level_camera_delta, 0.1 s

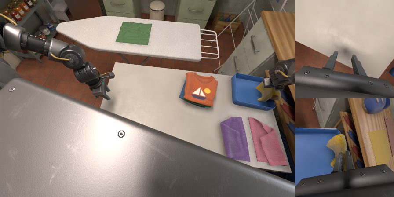R 730 623 388, 63 74 22, 77 -61 -16, 8. L -229 649 343, 18 98 2, 14 -1 -99, 44. Base. Camera 1530, 0 90 44, 100 0 0

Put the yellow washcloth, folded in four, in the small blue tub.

R491506501500500500497 L500500500 B500500500
